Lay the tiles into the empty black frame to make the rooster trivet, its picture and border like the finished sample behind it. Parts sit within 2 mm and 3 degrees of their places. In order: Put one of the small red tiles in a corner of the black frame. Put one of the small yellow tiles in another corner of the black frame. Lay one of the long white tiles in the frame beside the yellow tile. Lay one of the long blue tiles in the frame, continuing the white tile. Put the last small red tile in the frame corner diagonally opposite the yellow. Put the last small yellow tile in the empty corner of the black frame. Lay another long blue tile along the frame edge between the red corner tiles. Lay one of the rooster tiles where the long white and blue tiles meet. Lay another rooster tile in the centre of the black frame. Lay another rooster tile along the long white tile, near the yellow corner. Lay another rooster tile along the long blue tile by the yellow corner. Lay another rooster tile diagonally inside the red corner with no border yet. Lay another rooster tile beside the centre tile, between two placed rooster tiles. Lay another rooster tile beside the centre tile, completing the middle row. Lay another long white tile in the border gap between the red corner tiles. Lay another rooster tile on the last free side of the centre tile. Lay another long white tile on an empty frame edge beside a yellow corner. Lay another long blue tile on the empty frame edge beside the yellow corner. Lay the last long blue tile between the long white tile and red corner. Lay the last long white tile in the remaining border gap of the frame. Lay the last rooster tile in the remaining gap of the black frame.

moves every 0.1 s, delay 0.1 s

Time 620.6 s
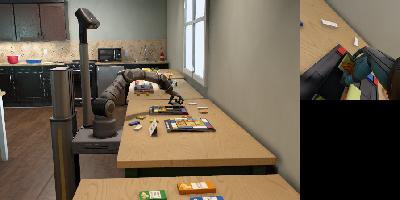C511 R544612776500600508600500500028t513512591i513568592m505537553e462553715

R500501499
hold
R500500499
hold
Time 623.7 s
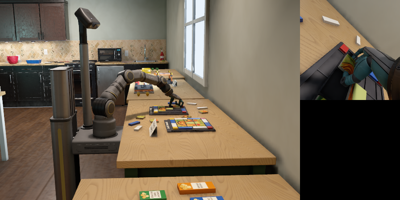C511 R544615776500600510600500500028t513512591i513568592m505537553e462554715

R501502500
hold
R500500499
hold
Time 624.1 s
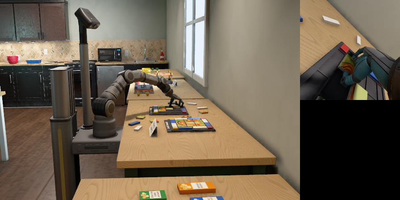C511 R544616776500600510600500499028t513512591i513568592m505537553e462554715

hold
R500500499t500503499i500497499
Rt501500500i500499500
R500499499t499499500i500501500
R500496499t499498500i500501500
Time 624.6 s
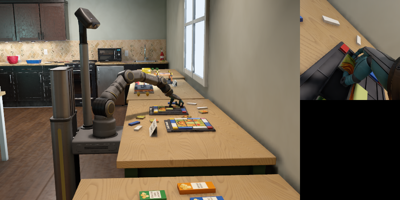C511 R544616776500600510600500500028t513512591i513568592m505537553e462554715

R500491499t499497501i500502501
R500485498501500500500t500497501i500502502
R502481492502497500500i500502501m500500501
R503479483503493500500m500499504
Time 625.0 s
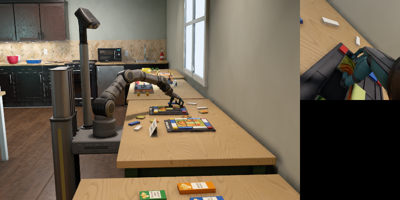C511 R544614776500600510600500500033t512509592i513571593m505537553e462553715

R506482469504486501500i500500499m500500505
R509488456505479501500m500500505
R511495444507473502500m500500505
R512498436508469503500m500499504
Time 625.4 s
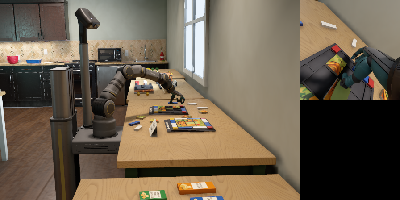C511 R546608767497599514599501514034t513508592i513571593m505537558e462544705

R513499432508467503500
R514498431508465504500
R514497432508465505500
R514498433509465506500
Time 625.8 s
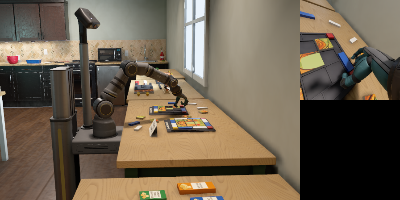C511 R549608744487597519586501550033t513508592i513571593m505536562e470538682

R513502437508468506500
R512508443507471506500
R509513456505478505500
R506515469503484504500
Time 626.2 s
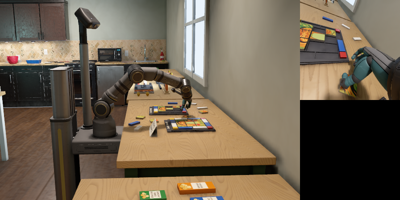C511 R553609723473594520560500580033t513508592i513571593m505536562e481545666

R503513483
R501510493
R501506498
R500504499
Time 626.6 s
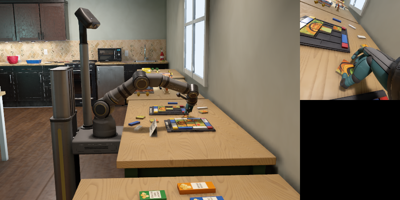C511 R555613715467593518549500587033t513508592i513571593m505536562e486552662

hold
hold
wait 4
R500500501
hold
